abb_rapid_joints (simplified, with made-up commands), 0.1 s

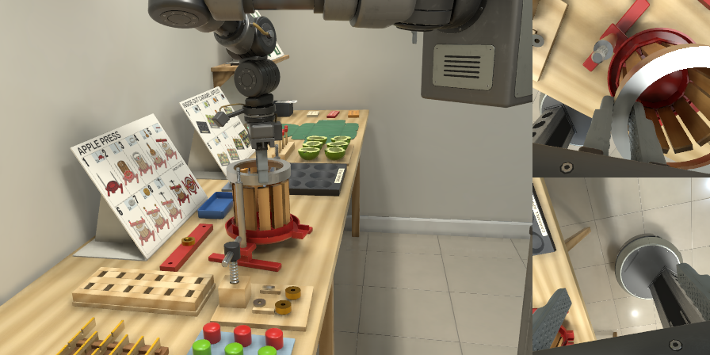R joints 136 35 -115 126 -71 32 -137, 420 -238 444, 0 0 -100, -70 -71 0, 110. L joints 100 58 -120 127 -69 -9 38, 386 368 193, 0 0 -100, 88 -47 0, 17. Torso joints 816. Base. Camera -499 947 511, 80 -53 -29, -56 -82 -5
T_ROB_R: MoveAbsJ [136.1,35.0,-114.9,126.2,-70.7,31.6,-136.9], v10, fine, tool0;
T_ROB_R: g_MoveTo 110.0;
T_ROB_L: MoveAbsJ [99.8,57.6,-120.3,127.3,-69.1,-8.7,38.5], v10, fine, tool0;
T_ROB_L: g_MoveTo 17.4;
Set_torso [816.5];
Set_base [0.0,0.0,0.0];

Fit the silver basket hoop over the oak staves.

T_ROB_R: MoveAbsJ [136.1,35.0,-114.9,126.3,-70.7,31.6,-136.8], v10, fine, tool0;
T_ROB_L: MoveAbsJ [97.9,57.2,-120.4,126.6,-68.0,-10.3,37.9], v80, fine, tool0;
T_ROB_L: g_MoveTo 0.0;
